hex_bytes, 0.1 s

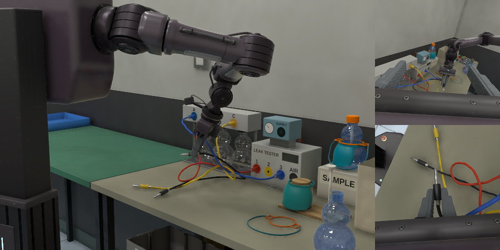R 24 379 1555, -37 91 15, 31 -4 95, 12. L -280 44 1778, 95 7 -32, -31 -13 -94, 110. Base. Camera 522, 0 18 98, 100 0 0

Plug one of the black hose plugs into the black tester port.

7A07FE78578A80B8D0FFE800800800800800800000800800800
